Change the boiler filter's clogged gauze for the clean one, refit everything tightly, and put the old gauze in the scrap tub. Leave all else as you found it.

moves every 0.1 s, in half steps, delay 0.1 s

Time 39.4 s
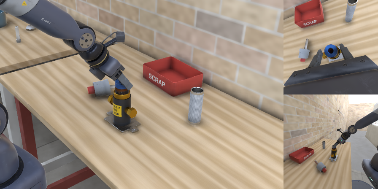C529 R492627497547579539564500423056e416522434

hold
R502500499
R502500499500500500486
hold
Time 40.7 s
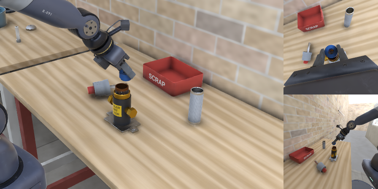C529 R497619497548579538562500422041e414522432

R608502505500514500500
R609502504500514500500
R607502503500514500500
R604504503500514500500
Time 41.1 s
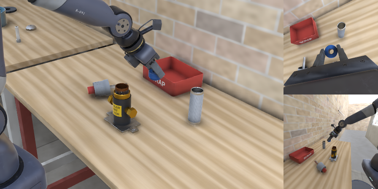C529 R520619498551579533554500416041e428525440

R605506504501512497500
R594510506501510497500
R584516504500508500500
R568522504500506500500
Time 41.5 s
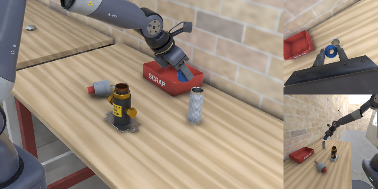C529 R542621500554579529547500412041e444531447

R556526502
R535520501
R513508500
hold
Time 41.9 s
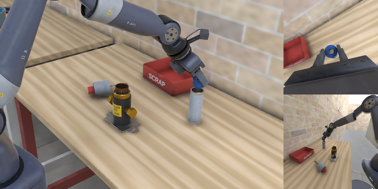C529 R553626500554579528545500411041e454537451

hold
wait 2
R497496499
hold
hold
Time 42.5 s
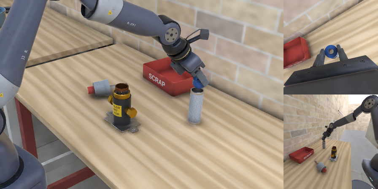C529 R552626500555579528545500411041e454537451

hold
R495508496
R490518494
R493520495
R496516497
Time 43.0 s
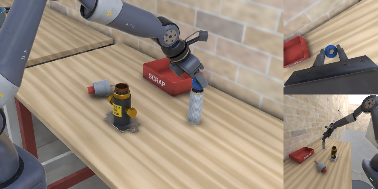C529 R551628499555579528545500411041e454537451

R499514498
R500512500
R499516498
R499518498
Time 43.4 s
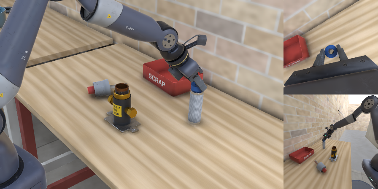C529 R551630499555579528545500411041e455538451

hold
R496512497
hold
hold
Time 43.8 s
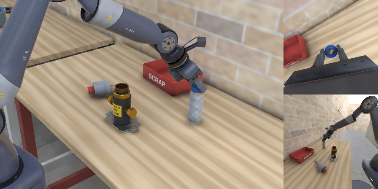C529 R551631499556578528545500411041e455538451

R499506498
R499500498499500503511
hold
hold
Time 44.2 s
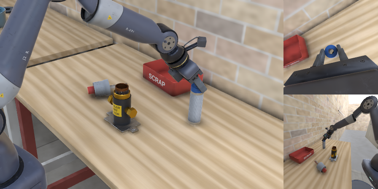C529 R551632499555579528545500411046e455538451

hold
R497494499500500500508
R495476498
R489456497
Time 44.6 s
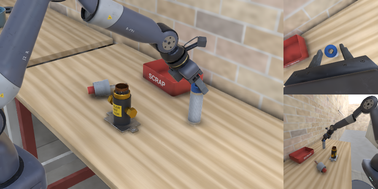C529 R551631499555579528545500411060e455538451

R476440493500498500500
R457434492500496500500
R429454491500494500500
R407478492498490501500
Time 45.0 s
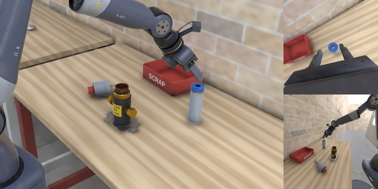C529 R544619498554579529547500412060e447533448

R397494495498488501500
R397500495499488503500
R398502492499488503500
R399500494498488501500
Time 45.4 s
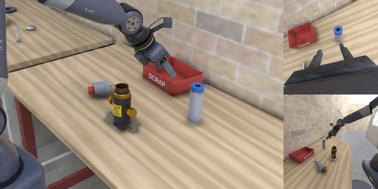C529 R522617497551580533554500416060e432526442

R397500495499488503500
R400502493499490503500
R409512495499490503500
R421524497499490503500
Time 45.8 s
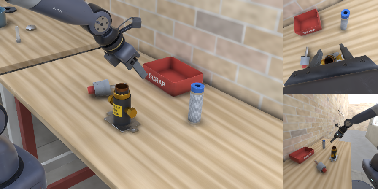C529 R500617496548580536561500421060e417522434

R450542500
R480552504500496500500
R498554505
R504544503
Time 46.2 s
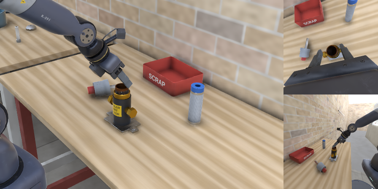C529 R491627496546580538564500424060e415522433

R504524503
R501508502
hold
hold
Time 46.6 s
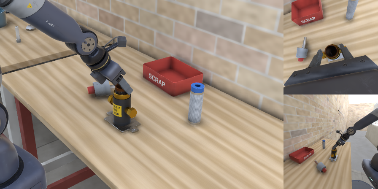C529 R492631497545580538564500424060e420523437

R501500497
hold
R502500499500500500490
hold
R502500499500500500460
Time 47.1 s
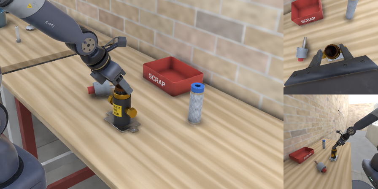C529 R492631497545580538564500424059e420523437

R502500499500500500460
R500500500500500500460
R500500500500500500490
R500496500500500500490
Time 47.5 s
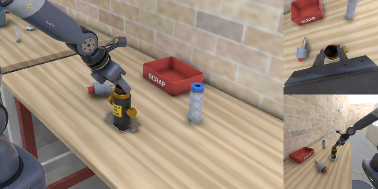C529 R492631497545580538564500424041e420523437

R500486500500500500490
R500472500
R500452500
R500434500
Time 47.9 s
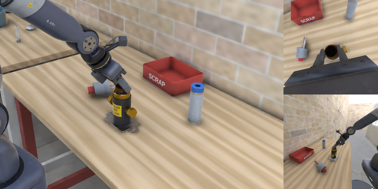C529 R492630497545581537564500424040e419523436

R496416497
R495410496
R495412496
R497440499499500503469
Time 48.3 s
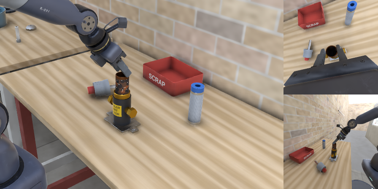C529 R492615497546580538564500423031e410522429

R502460504
R503482501500500500500
hold
hold
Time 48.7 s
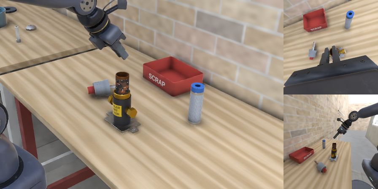C529 R492605497545581538564500423007e406522425

R500500500500500500540
R500498500500500500540
R500498500500500500540
R502500499500500500540
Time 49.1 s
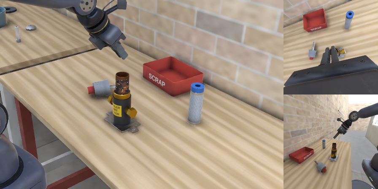C529 R492605497546580538564500423012e406522425

R502500499500500500539
hold
hold
hold
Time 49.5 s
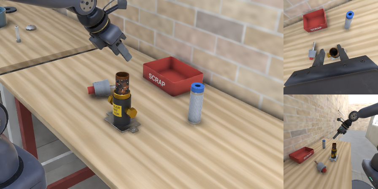C529 R492605497546580538564500423048e406522425

hold
hold
R499510498
R500532500
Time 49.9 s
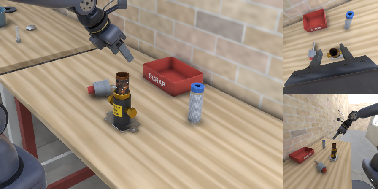C529 R492605497546580538564500423060e406522425

R502552499
R502566499
R502568499
R502564499
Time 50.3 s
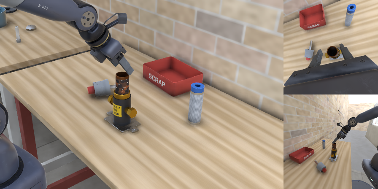C529 R492617497545581538564500423060e410522429

R502548499
R500526500
R500506500
hold
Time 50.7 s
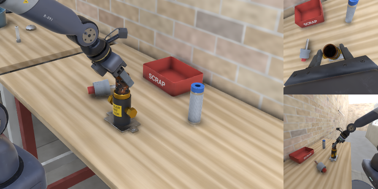C529 R492625497545580538564500423060e416522434

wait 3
R502498499
hold
hold
R501500502500500500490
R501500502500500500460
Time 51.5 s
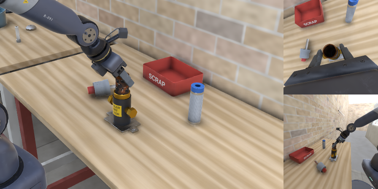C529 R493625497545580538564500423060e416522434

R501500502500500500460
R500500500500500500460
R500500500500500500460
R500498500500500500490
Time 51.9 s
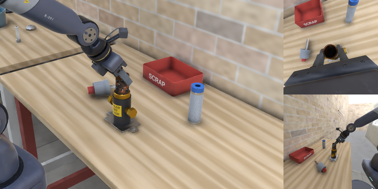C529 R493625498545581538564500423041e416522434

R500490500500500500490
R500480500500500500490
R500468500
R499456498
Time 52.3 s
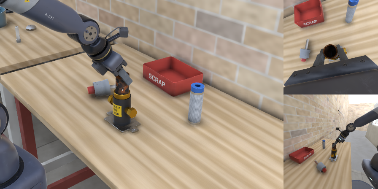C529 R493624498545581537564499423040e416522434

R497454499
R496444497
R495444496
R495450496
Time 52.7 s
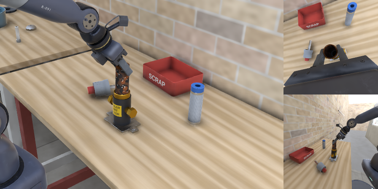C529 R493616497545581537564499423040e412522430

R496454497
R497454499
R497452499
R500460504
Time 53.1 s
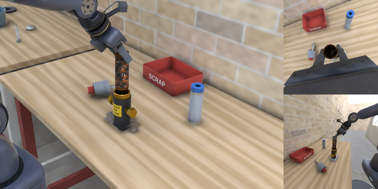C529 R493606497546580538564500423040e407522426

R520468528
R535466552501498502500
R551476577501496502500
R561488592500494500500
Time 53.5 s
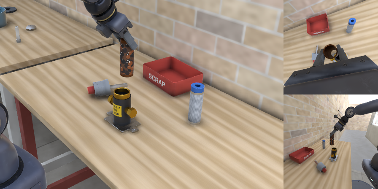C529 R498598505545581539565500424040e410522428

R569500601500494500500
R570506603500494500500
R569514601502494499500
R567520598502494499500
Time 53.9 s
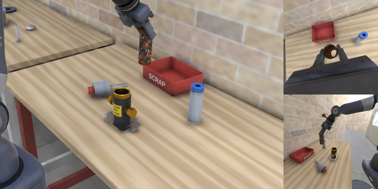C529 R513598527543581540568500427040e427525445

R566526596502494499500
R565534594502494499500
R559540587
R555546579501496497500
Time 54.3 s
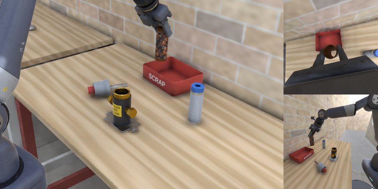C529 R527605548541581542571500430040e443535462

R548548572
R542548561502498499500
R534542550500498500500
R526532536500498500500
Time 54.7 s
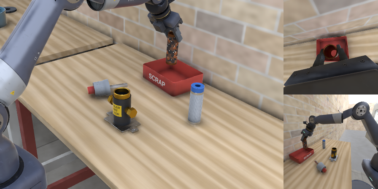C529 R537616563541581542572500431040e454550476

R515516519
R505504504
hold
hold
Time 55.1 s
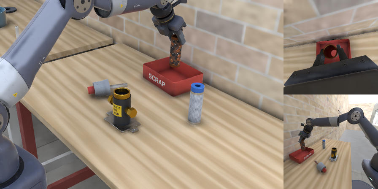C529 R540620567540581543573500431040e458557481

hold
hold
hold
R498496496
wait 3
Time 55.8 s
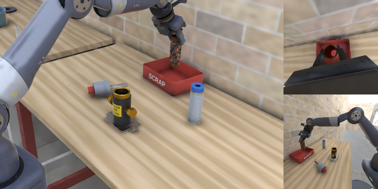C529 R540619567541581543573500431040e458557481

R499522498
R502544499
R503562501
R502564499
R500554500
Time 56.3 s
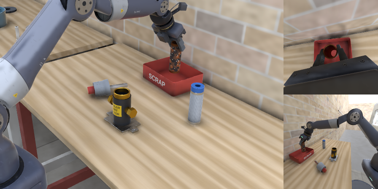C529 R540628567540581543573500431040e459559482

R500536500
R499524498
R498518496
R499510498
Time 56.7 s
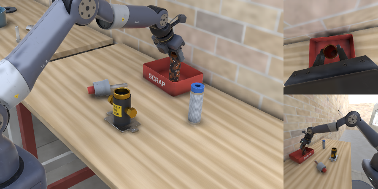C529 R540637567540581543573500431040e461562483

hold
hold
R499500498500500500511
hold
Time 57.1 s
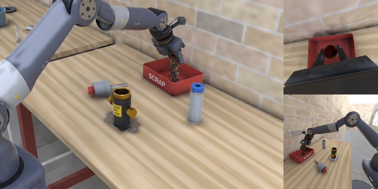C529 R540639567541581543573500431040e461563484

hold
hold
R498482496502500499514
R496460493
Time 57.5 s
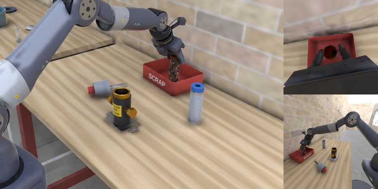C529 R540639567540581543573500431051e461563484

R493436479500502500500
R493420458500504500500
R501428427500510500500
R510454390502518499500
